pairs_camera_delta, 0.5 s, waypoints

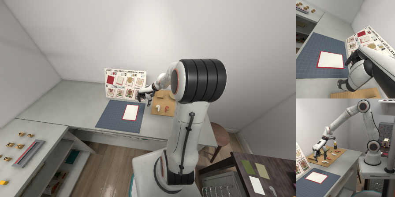R -37 35 850, -7 75 66, -83 -41 37, 42, tips 22 22 177, 22 109 178, 9 62 106, -14 57 94, -30 55 85. Base. Camera 1566, 0 -69 -72

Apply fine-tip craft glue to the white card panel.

position x=+152 y=-33 z=-9 rotation rx=+0.8 ry=+23.8 rz=+21.8 grip=-17 thumb thumb_x=+0 thumb_y=+10 thumb_z=-1 index index_x=+0 index_y=-13 index_z=-1 middle middle_x=+0 middle_y=+0 middle_z=-3 ring ring_x=+0 ring_y=+0 ring_z=-2 little little_x=+0 little_y=+1 little_z=-2 | base forward=+0 left=+0 turn_left=+0.0
